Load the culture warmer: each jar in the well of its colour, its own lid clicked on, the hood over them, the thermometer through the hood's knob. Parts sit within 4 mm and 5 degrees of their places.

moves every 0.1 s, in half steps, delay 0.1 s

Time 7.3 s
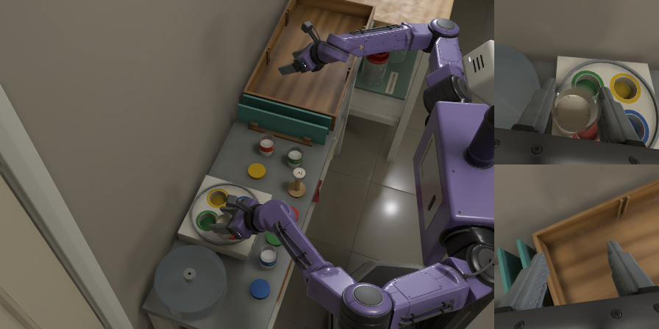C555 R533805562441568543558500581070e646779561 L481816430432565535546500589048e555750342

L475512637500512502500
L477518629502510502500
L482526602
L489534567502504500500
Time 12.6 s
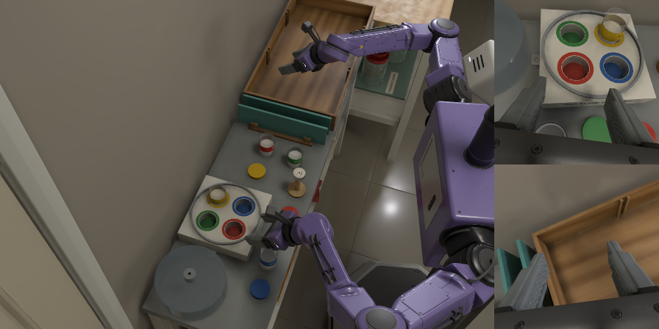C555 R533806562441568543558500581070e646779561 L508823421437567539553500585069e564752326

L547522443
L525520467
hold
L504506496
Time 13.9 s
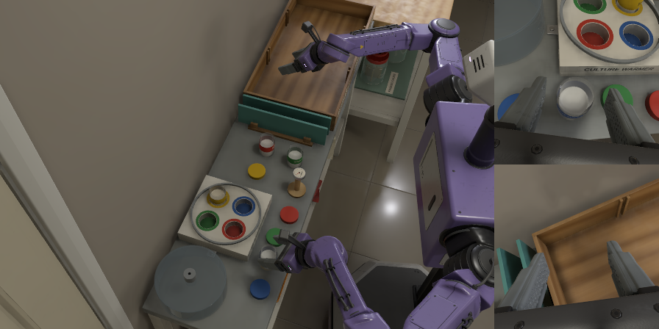C555 R533805562441568543558500581070e646779561 L514832412438568539553500585069e569757318

L485526510
hold
L498504502
hold
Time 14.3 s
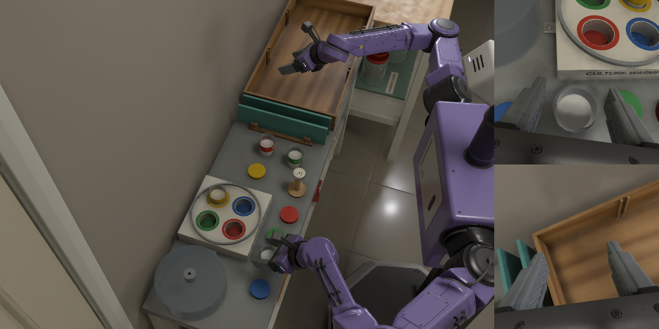C555 R533806562441568543558500581070e646779561 L511837414438568539553500585069e565760322

hold
hold
L500500500500500500460
L500500500500500500460
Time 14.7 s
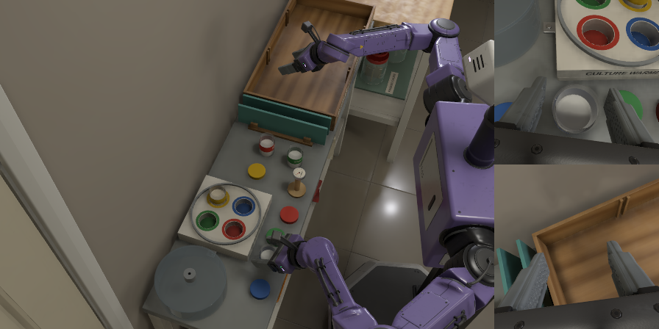C555 R533806562441568543558500581070e646779561 L511838414438568539553500585069e565760322

L500500500500500500460
L500500498500500500490
L500490500500500500490
L500474500500500500490
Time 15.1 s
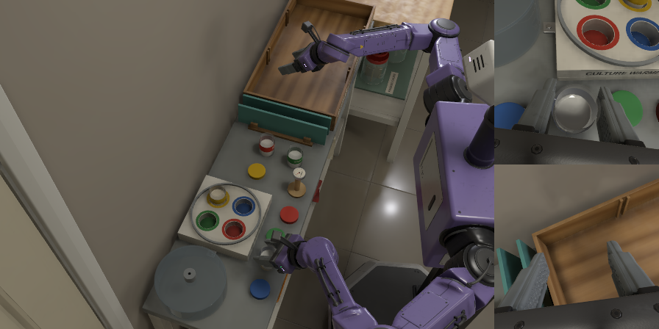C555 R533806562441568543558500581070e646779561 L511838414438568539553500585048e565760322

L497450506
L492428517
L484418538
L474422565
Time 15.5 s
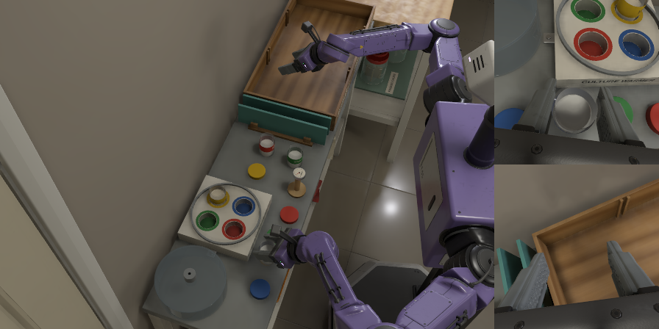C555 R533805562441568543558500581070e646779561 L510831415438568539553500585048e566756322

L465440588
L456458607
L451476617
L450490624
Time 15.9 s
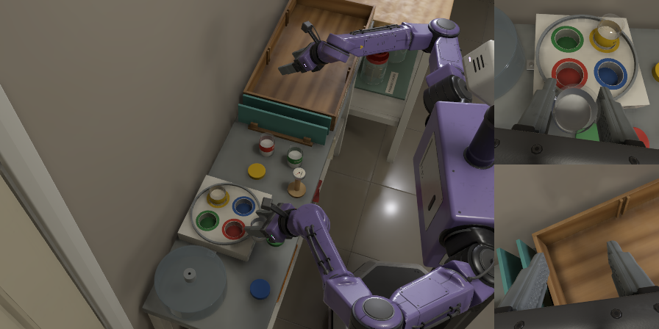C555 R533805562441568543558500581070e646779561 L504820430438568538553501585048e560749333

L454502619
L457510611
L467522588
L477532557
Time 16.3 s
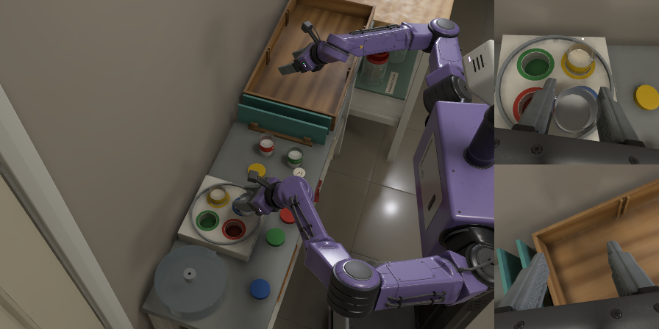C555 R533806562441568543558500581070e646779561 L497820447438568538553501585048e552750351

L489532527
hold
hold
hold
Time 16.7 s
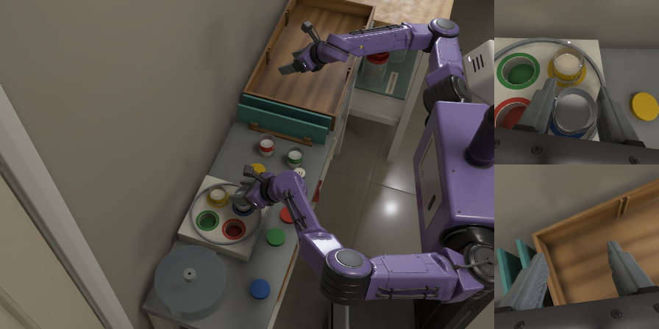C555 R533806562441568543558500581070e646779561 L494825454438568539553500585048e550754359

hold
hold
L500508500
L500514500
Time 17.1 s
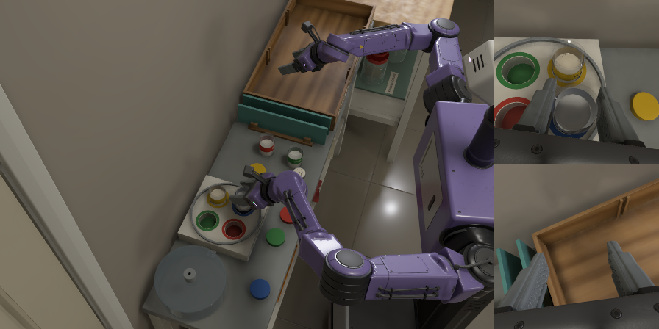C555 R533806562441568543558500581070e646779561 L494825454438568539553500585048e550754359

L500522500
L500524500
L500528500
L502528498
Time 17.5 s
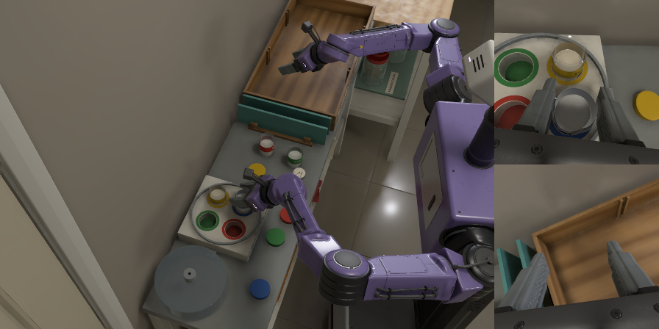C555 R533806562441568543558500581070e646779561 L494829454438568539553500585048e550756360

L500526498
L502524498
L500516500
hold
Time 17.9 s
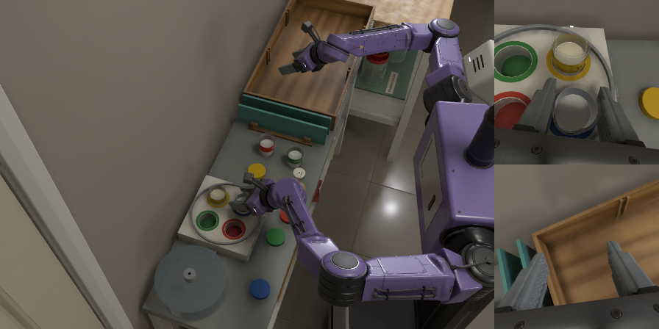C555 R533806562441568543558500581070e646779561 L494833454438568539553500585048e549758360

hold
hold
L500500500500500500513
hold
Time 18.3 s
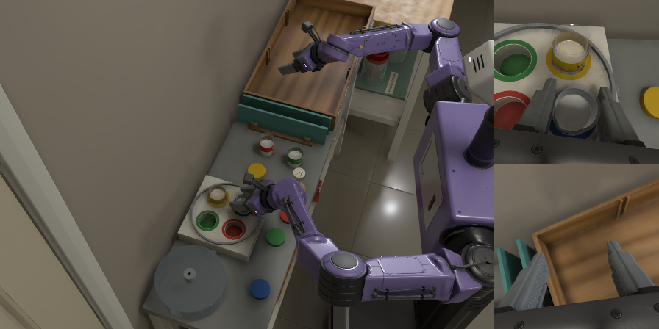C555 R533805562441568543558500581070e646779561 L494834454438568539553500585053e549759361

hold
hold
L502500500
hold
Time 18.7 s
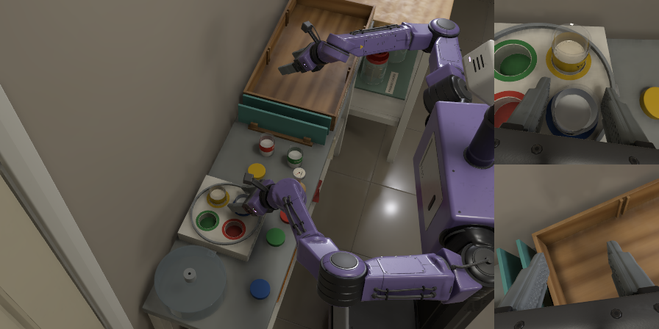C555 R533806562441568543558500581070e646779561 L494834454438568539553501585061e549759361

hold
hold
L500480500
L500460500
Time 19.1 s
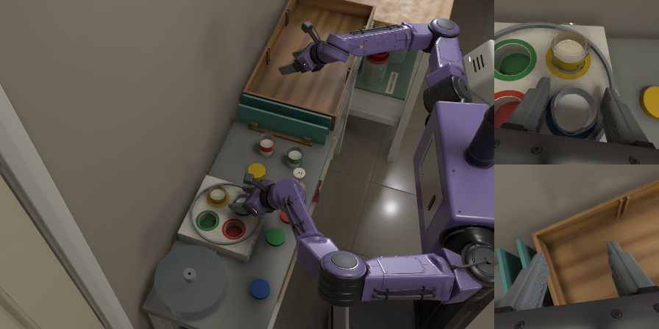C555 R533806562441568543558500581070e646779561 L494834454438568539553501585061e549759361

L504438504
L513428511
L537432532
L564446556502500502509
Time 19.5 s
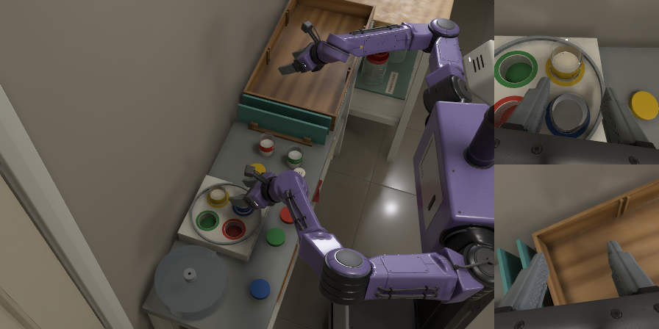C555 R533805562441568543558500581070e646779561 L495824455437568539553500585061e550754360

L590466577502500504500
L603482590502500504500
L608492596502500504500
L610500596504500504500
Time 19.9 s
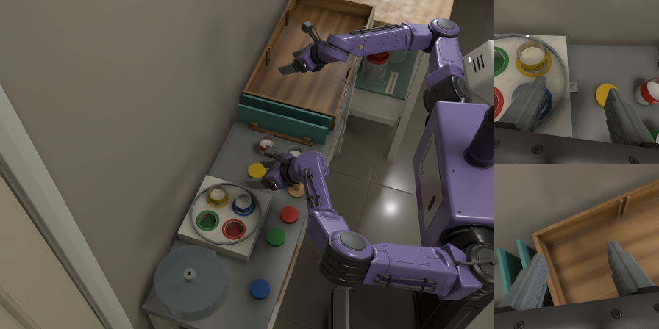C555 R533806562441568543558500581070e646779561 L509818467436566539553500585070e551749367

L612506595505500506500
L612512595
L608522594502502504500e527508610
L601530586502502504500e533512607
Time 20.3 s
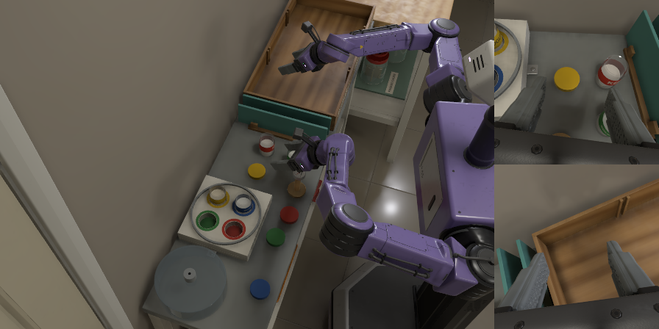C555 R533805562441568543558500581070e646779561 L527820483435564540553500585070e552749383

L579538567e529520586
L553540543
L526530522
L511518507
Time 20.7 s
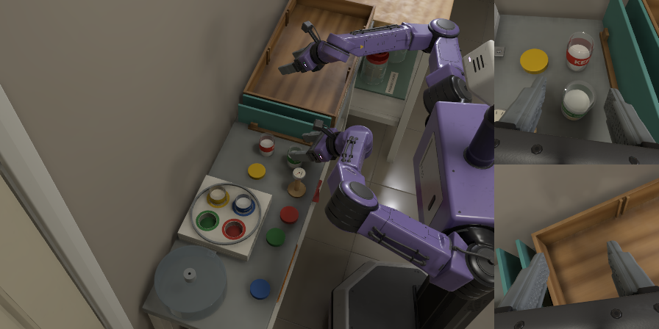C555 R534806562441568543558500581070e646779561 L539825494434563541553500585070e557752398

hold
hold
hold
L494510505
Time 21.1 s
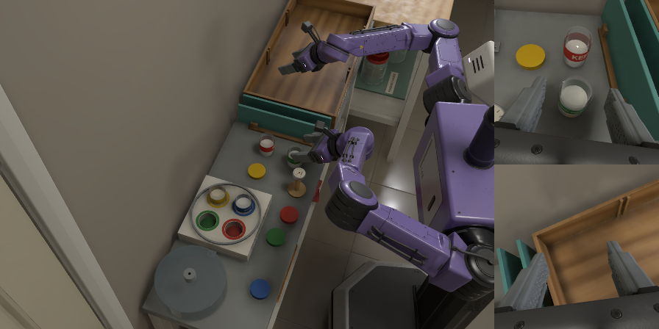C555 R533805562441568543558500581070e646779561 L540827494434563542553500585070e557753400

L485522510
L474538517
L468548521e497552512
L468548521e495562507
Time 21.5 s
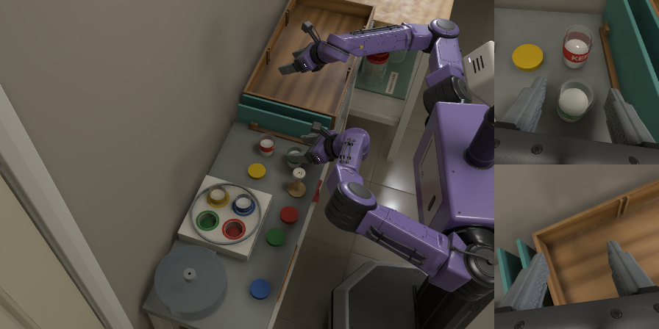C555 R533805562441568543558500581070e646779561 L537831496434563542553500585070e557756401

L472540519
hold
L490512505
hold
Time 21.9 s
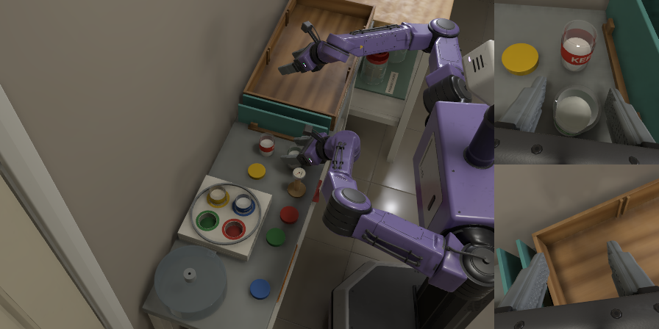C555 R533806562441568543558500581070e646779561 L533837499434563541553500585070e557764403

hold
hold
L502500500500500500460
L502500500500500500460
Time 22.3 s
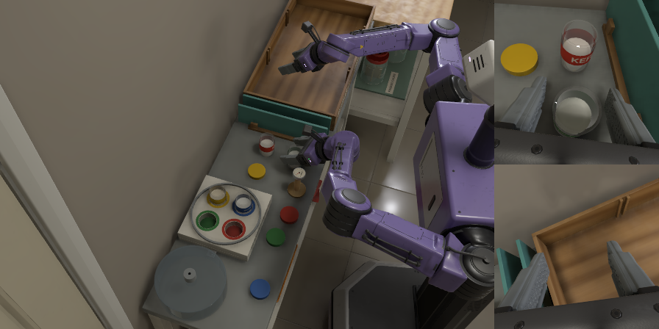C555 R533806562441568543558500581070e646779561 L533837499434563542554500584070e557765403

L502500500500500500460
L500500498500500500490
L500496498500500500490
L498482498500500500490
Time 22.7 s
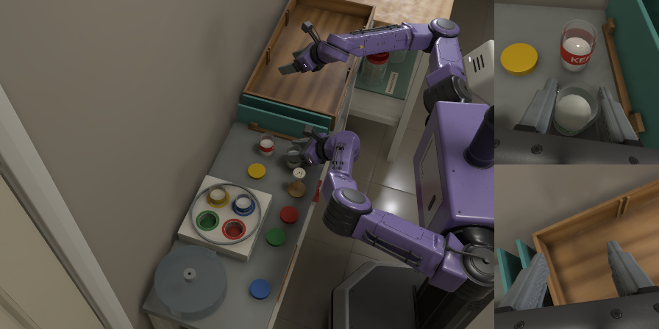C555 R533806562441568543558500581070e646779561 L533837499434563542554500584046e557765403

L496462496
L480438484
L462422466500498502500
L438422444
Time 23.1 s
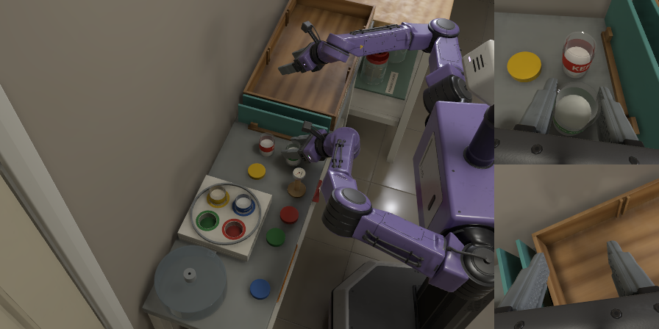C555 R533806562441568543558500581070e646779561 L531831498434563542553500585046e556762401

L418428428500496500500
L403440417
L397450412
L395458410500496500500
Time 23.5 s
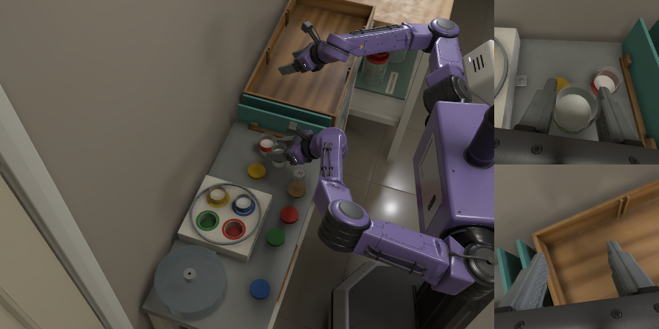C555 R533806562441568543558500581070e646779561 L518820486433563541552500585047e552755388

L394464408
L394464406
L394466406500496502500
L394466406
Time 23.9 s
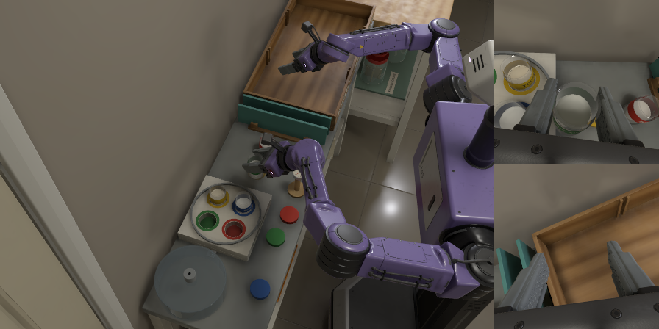C555 R533806562441568543558500581070e646779561 L501814471433563539551500586047e550753373

L394468406500496500500
L394476406500496500500
L396486408500496500500
L405506415
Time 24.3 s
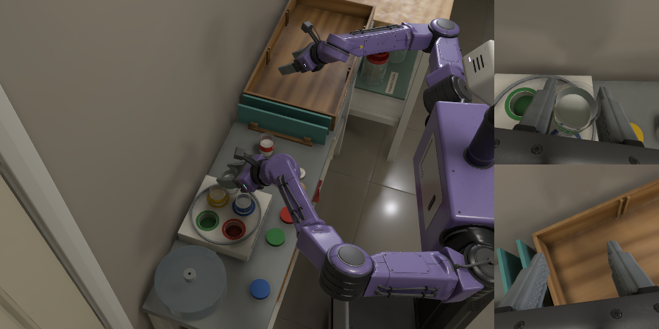C555 R533806562441568543558500581070e646779561 L484809456432563538549500587046e550752361

L416528426
L434558440500498500500
L451580457
L471582473
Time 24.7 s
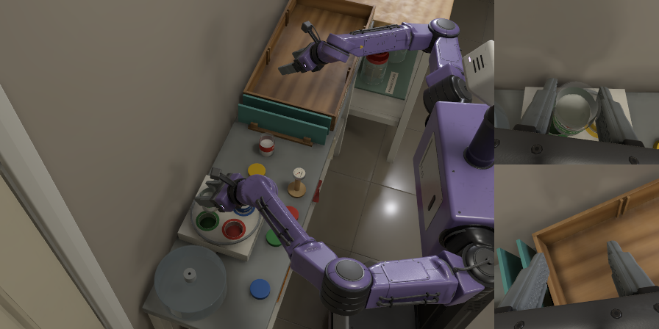C555 R533805562441568543558500581070e646779561 L470815445432563537548500588046e550756355

L487570487500498502500
L498544496
L502522498
hold
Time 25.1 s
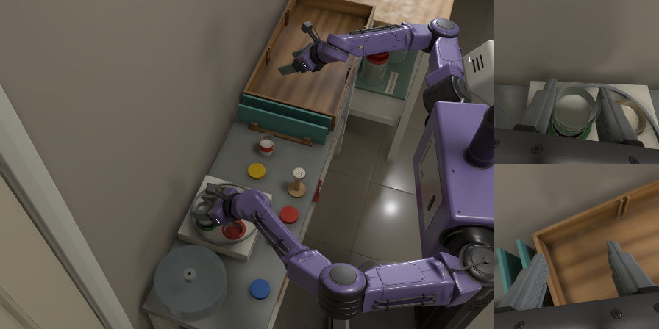C555 R533806562441568543558500581070e646779561 L467825442431562537547500588046e549763356

L502502500
hold
L500500500
L502500500
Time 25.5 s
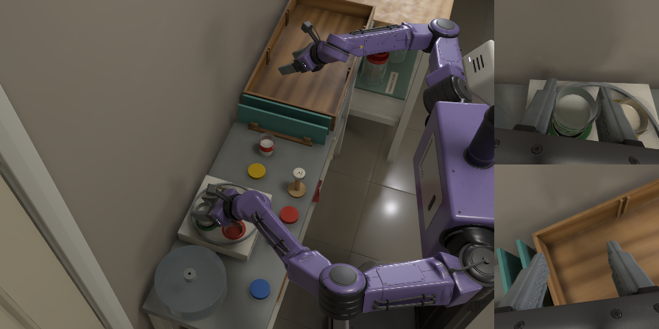C555 R533806562441568543558500581070e646779561 L468826442431562537547500588046e549764356

L506500497
L508506497
L506514497
L502522498500500498500
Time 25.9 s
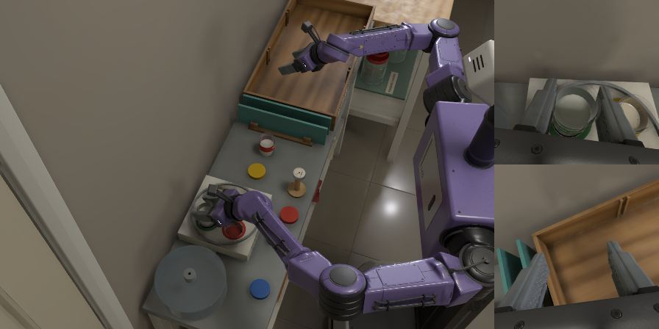C555 R533806562441568543558500581070e646779561 L468826442431562537547500588046e549764355

L500528500
L500530500
L502530500
L502524500
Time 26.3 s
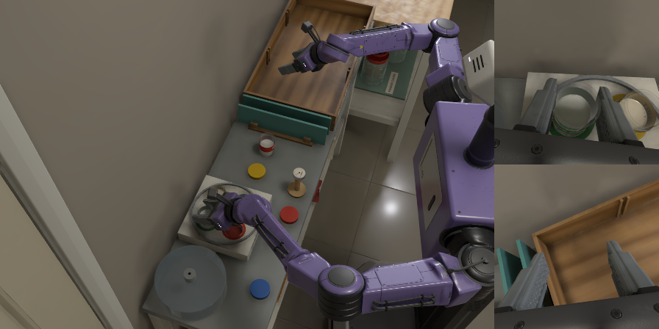C555 R533806562441568543558500581070e646779561 L468831442431563537547500588046e549766356

hold
hold
hold
L500502500500500500514
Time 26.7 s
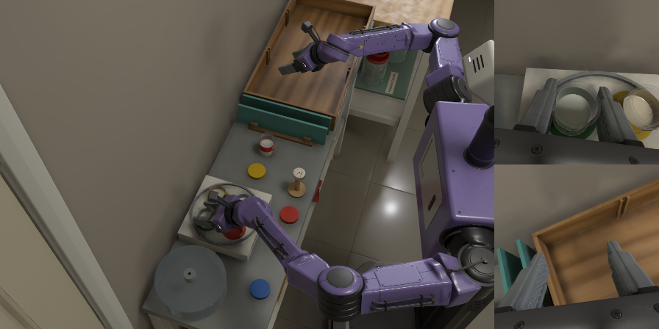C555 R533805562441568543558500581070e646779561 L468833442431563537547500588046e549768356

hold
hold
hold
hold
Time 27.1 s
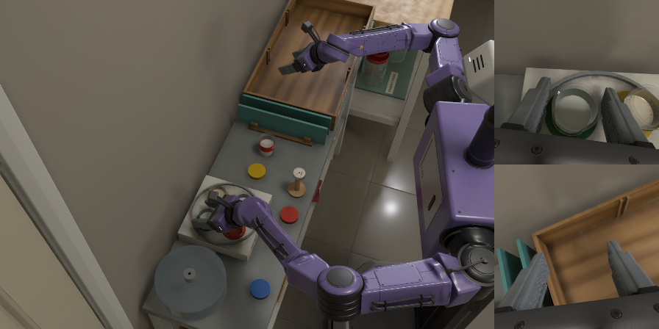C555 R533806562441568543558500581070e646779561 L468834442431563537547500588060e549768356

hold
R496502484500498500500 L510484495
R490506465500494500500 L519468488
R481510434500488500500 L529452473500498500500
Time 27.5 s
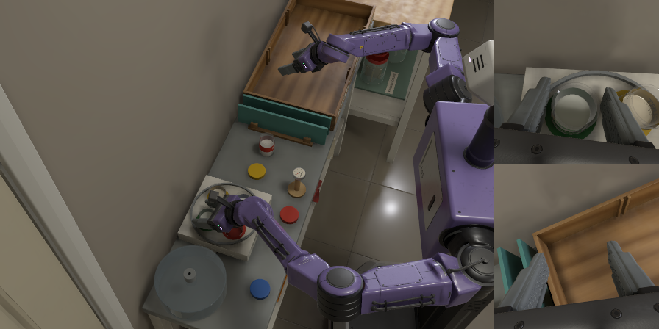C555 R533806561441568542558500581070e646779561 L469833442431563537547500588060e549768356

R475514406500482500500 L536444454500494500500
R468518385500474500500 L545444427500488498500
R467522373500470500500 L551446403500484496512
R467524367500466500500 L553448384500478496500
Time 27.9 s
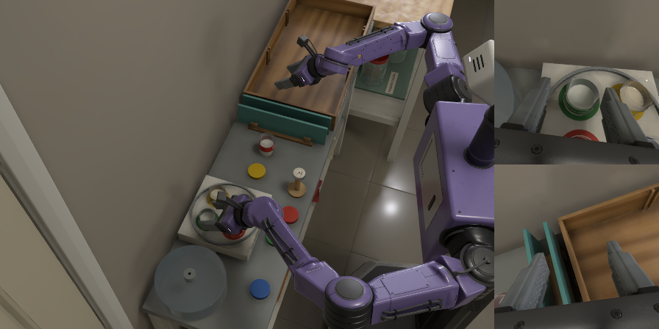C555 R529808546436568536549500587070e641774563 L475824434430563534544500590061e551762348

R466526365500464500500 L556452376497476494500
R465532367500464500500 L556456372497472494500
R467542371500464500500 L555458370497472494500
R470554384500468500500e412462485 L555458368499472494500
